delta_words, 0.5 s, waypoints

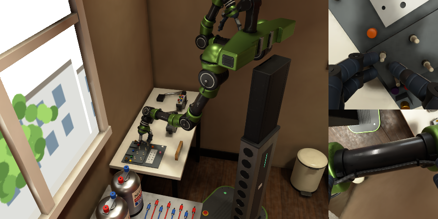R 372 635 1704, 0 100 0, -71 0 71, 126, tips 0 -75 146, 12 74 147, -12 74 147. L -195 1357 1536, 9 100 0, -79 7 -61, 13, tips 0 16 145, 12 -14 147, -12 -14 147. Base. Camera 2261, -3 58 82, 100 5 0

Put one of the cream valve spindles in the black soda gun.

R right 0 L left 1 down 11 away 1 tipaway 0 close 1t500498500i500502500m500502500 B500500500
